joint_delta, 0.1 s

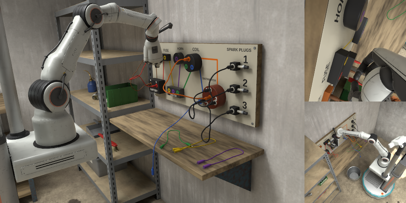R joints -19 33 67 -133 -67 -48, 763 395 1130, 30 90 -33, -1 -34 -94, 0, tips 25 53 154, 26 79 156, 9 64 89, -14 60 80, -31 59 73. Torso joints 512. Base. Camera -118 -1049 1315, 49 83 -26, 85 -52 -7

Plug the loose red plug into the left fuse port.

R501507489500500501500t504524486i505477485m500500500r500500500l501500501 B500500500
